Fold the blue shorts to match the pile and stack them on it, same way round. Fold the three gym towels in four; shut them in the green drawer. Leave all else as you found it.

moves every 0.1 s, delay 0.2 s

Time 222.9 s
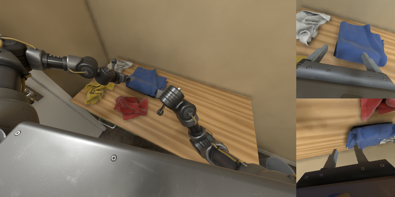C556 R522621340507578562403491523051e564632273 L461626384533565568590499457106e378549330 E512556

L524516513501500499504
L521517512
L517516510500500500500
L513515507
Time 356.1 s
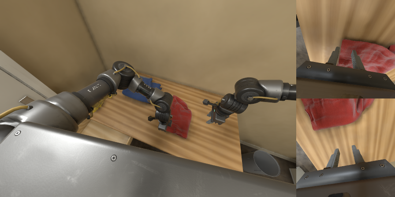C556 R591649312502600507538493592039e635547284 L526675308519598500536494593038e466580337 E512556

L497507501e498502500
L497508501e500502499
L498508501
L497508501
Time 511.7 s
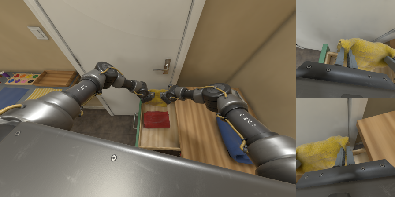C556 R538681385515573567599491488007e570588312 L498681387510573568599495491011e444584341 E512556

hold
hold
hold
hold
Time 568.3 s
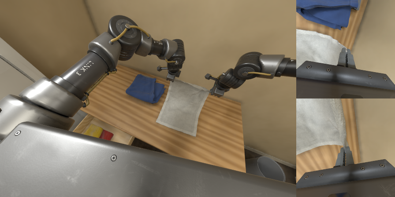C556 R602632354518591537539459582004e628537291 L541631383518591538538458582003e476541337 E512556

hold
hold
hold
hold
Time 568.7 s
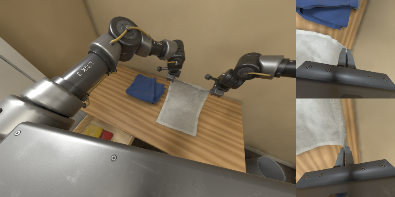C556 R602632354518591538539458582004e628537291 L541631383518591538538458582003e476542338 E512556

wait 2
R499501499 L497501495
R498502497 L495502489499499500500
R497503495499499500500 L493503484
R496503492498498500500 L491504480498499501500
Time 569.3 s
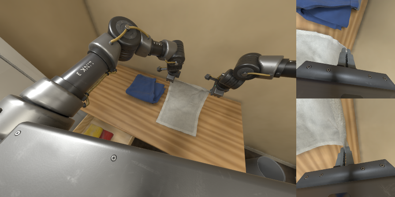C556 R602632354518591538539458582004e628537291 L540632382518591538538458582003e475542338 E512556

R494504488498498501500 L489505475498498501500
R492506483498498501500 L488506471498498501500e492496503
R489507477498499501500 L486507469497499502500e491496503
R488508471498500500500 L485509467497500502500e493499503
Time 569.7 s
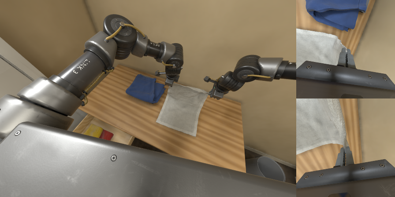C556 R600634350516592536537461584004e628538291 L536634373516592536536460584003e472541339 E512556

R486511467497500500500 L485511466497500501500e493500503
R485514465497500501500 L485514464497500501500e493504503
R485517466497500501500 L485517465497500501500e497507502
R487519467497500501500 L486519467497500501500e497510502
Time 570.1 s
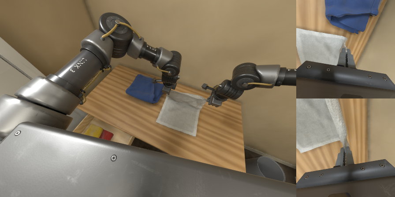C556 R594639336515593533537464586004e629540290 L530639358514594532537465586003e468541341 E512556

R488521471497500501500 L487520471498500501500
R489522474 L488521474498500501500
R490522477498500501500 L490523477498500501500
R491522479498500501500e503527499 L491523479498500501500
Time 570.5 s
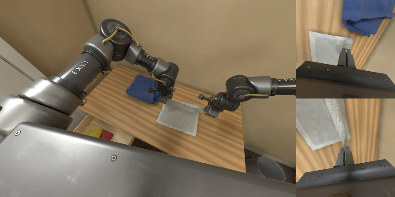C556 R589646325513595530538467587004e629544291 L525646347513595530538467587003e467545342 E512556

R492523481498500501500 L492523481498500501500
R493523482498500500500 L492522482498500501500
R494523484498500500500 L493522484498500501500
R494523485497500501500 L493523485497499501500
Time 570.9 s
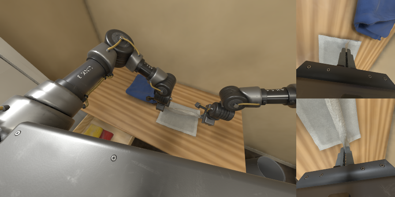C556 R585656316512595527538470587004e628556291 L521656337512596527538470588003e468554341 E512556

R495523487497500501500 L494523487497499501500
R495522488497500501500 L495523488497500501500
R496521489497499501500 L496520490498500501500e503513497
R496520490 L496519491498500501500
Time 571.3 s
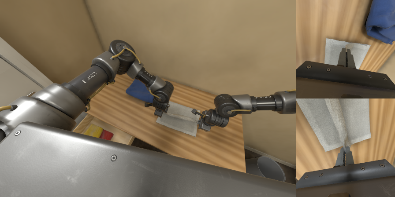C556 R583666310511597524539474588004e627564291 L518666332510597523538474589003e469562340 E512556

R497518492498500501500 L496518492498500501500
R498516494 L497516494498500501500
R499513495498500501500 L497514495498500501500
R498512496 L498512496e495514499
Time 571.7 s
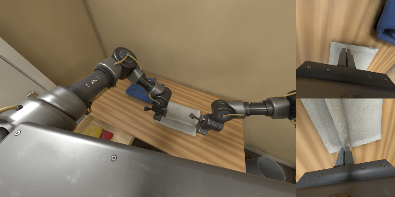C556 R581673307510597521539477589004e627570290 L517673329509597521538477589003e469566340 E512556

R499510497 L498510497e493516499
R499507498499500500500 L498507498499500500500e494513499
R499504498 L498504499e496507500
Le498503500
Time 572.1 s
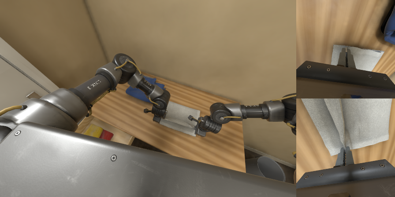C556 R581678306509598520539478590004e627574289 L516678327509598520539478590003e468572339 E512556

hold
hold
hold
hold
R500500500500500500510 L500500499500500501510
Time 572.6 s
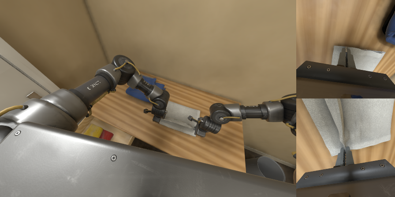C556 R581678305509598519539479590004e627574289 L516678327509598519539479590003e467574339 E512556

hold
R500500499
R500500499499500500513 L500500499500500500512
R500498499 L500499499
R500496500500500500505 L500497498499500500508
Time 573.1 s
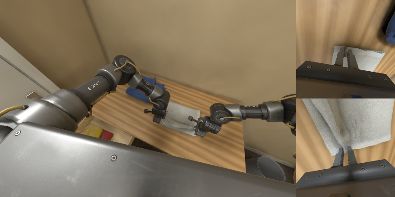C556 R581678305508598519539479590021e627574289 L516678327508598519539479590020e467574338 E512556

R500491500498500501500 L500492498498500499500
R500487500496500502505 L500487498497500498506
R500483501495500502500e502482504 L499484498497500497500
R500481501495500502503e502480504 L498483498496500497505
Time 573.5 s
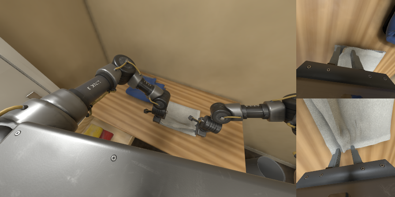C556 R581677305508598518539480590032e627573289 L516677326508598518539480590032e467573339 E512556

R499482502495500502500 L499483498496500498500
R500484501496500502500 L500484499497500498503
R500487500497500501500 L500487498
R501489500498500501500 L500490498499500499500
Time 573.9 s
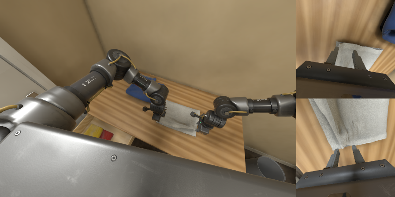C556 R581669305505599510539489591040e629564290 L516669325512598513538484591046e462567342 E512556

R500494501 L499494499
L499498500
hold
R500500500
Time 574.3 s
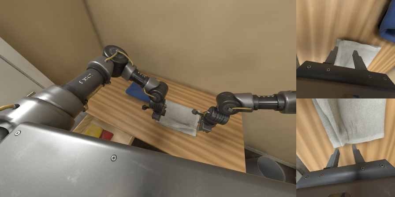C556 R581665306503600508539491592040e629562290 L516665325513598511538484591046e460565343 E512556

hold
R499500505499500500500 L503500498499500500500
R496500515498500501500 L509500495
R493499526497500501500 L516500492499500499504
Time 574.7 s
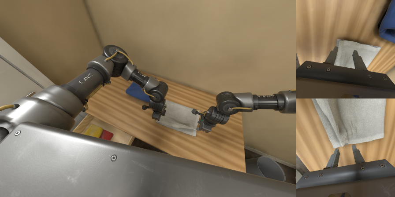C556 R581665307503600508539492592040e629562290 L516665325513598511538485591046e461565343 E512556

R491500534496500502500 L521500490498500499500
R489500540495500502500 L525500488497501499508e519501493
R488501543494501502500 L527501488497501498500e521503491
R487503544495501502500 L527503487e521505490
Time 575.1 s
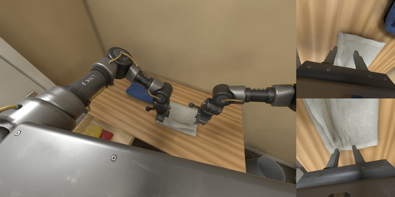C556 R578665320501600502539498592040e622561296 L524666321515599508538487592054e467567340 E512556

R488505541496500502500 L526504488498500499500e522506489
R488508536497500502500 L524506489498500500500
R489510530498500501500 L522507491
R489511526498500501500 L519508491499501501503
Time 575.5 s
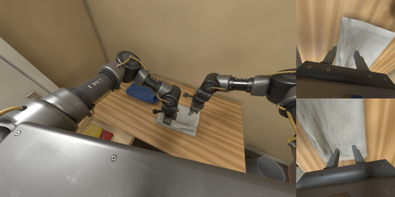C556 R573667335498600495540505592040e613562303 L534667316516599505538489592054e474568337 E512556

R489511525 L518509492498501501500
R490510522499500501500 L516508493
R491509520498500501500 L515507494499500500500
R493508517 L513506495
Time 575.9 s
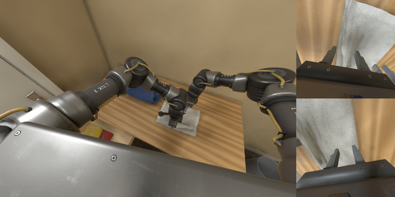C556 R569671346497600492540508591040e601566310 L542670313515599503539492592057e482571332 E512556

R494507514 L510505495
R497504509 L506503497
R498502505500500500500 L503502498
hold
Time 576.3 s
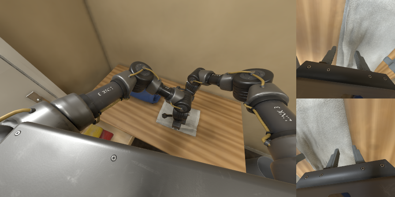C556 R566675353496599490540510591040e590570313 L547673310514599502539492592057e487574328 E512556

R500500500 L500500500499500500500
hold
hold
R500502500 L500502500
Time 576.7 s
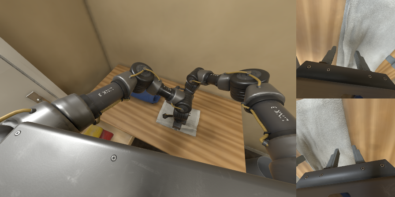C556 R566675353496599490540511591040e589571313 L547673311514599501539493592057e487574327 E512556

R500504500 L500505500e499507498
R500506500 L500508499501500500500e498511497
R500506500 L499508500e498512497
R500508500 L499509500e498513497
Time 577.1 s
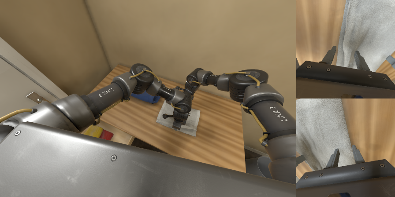C556 R566676353496599490540511591040e589572313 L547675311514599501539493592057e487576327 E512556

R500507501 L500509500e498512497
R500508500 L500510500
R500507500 L500508500
R500506500 L500507500
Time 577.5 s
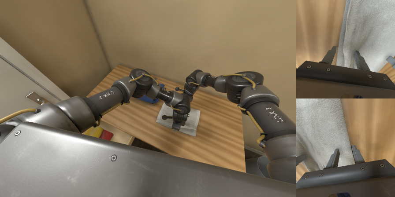C556 R566679354495599490540511591040e588574313 L547678310514599502539492592057e486581326 E512556

R500505501 L500506500
L500504500
R500501500
L500500500500500500497
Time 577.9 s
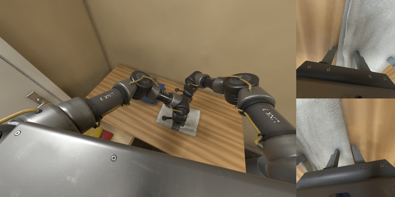C556 R566682354496599490540511591040e586576313 L547681311514599502539492592057e486583325 E512556

hold
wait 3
R500500500
R500502500 L500501500500500500503
R500503500 L500503500
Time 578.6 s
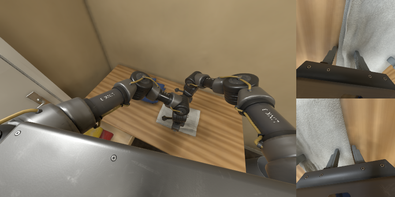C556 R566682354496599490540511591040e586576313 L547681311514599502539492592054e486583325 E512556

R499503499 L500503499
R499503499 L500503500
R500503500
R500503500500500499503 L500502500
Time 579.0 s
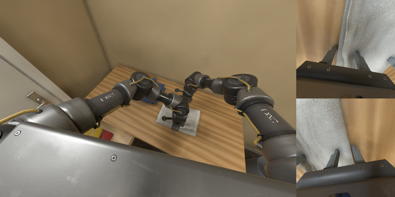C556 R566683354496599490540511591040e585577313 L547682311514599502539492592058e486584324 E512556

hold
L501502500
hold
R500503499
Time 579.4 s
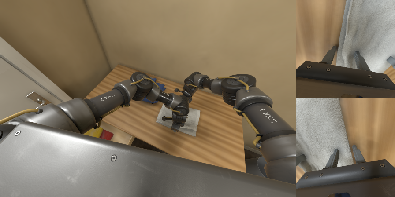C556 R566683354496599490540510591043e585577313 L548683311514599503539492592058e486584325 E512556

hold
L500502500500500500500
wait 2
R500503499500500500495 L500502500499500500494
R499503499500500501500 L501502501
R499503498500500501491 L501502502500500500488
